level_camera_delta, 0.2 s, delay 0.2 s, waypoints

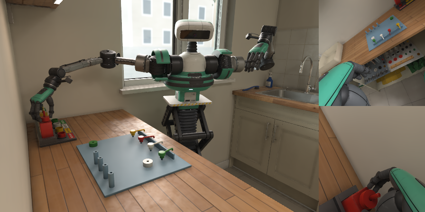R -533 310 952, -1 100 1, -46 1 -89, 43, tips 15 18 124, 24 76 126, 6 75 125, -10 40 65, -21 38 58. L 491 101 1144, 0 100 0, 75 0 66, 96, tips 15 12 123, 21 -106 124, 4 -106 125, -13 -107 122, -28 -104 102. Base. Camera 438, 0 26 97, 100 0 0

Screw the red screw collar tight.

R500500500500430499501t500500500i500500500m500500500r500500501l500501501 L501500499500500500500 B500500500
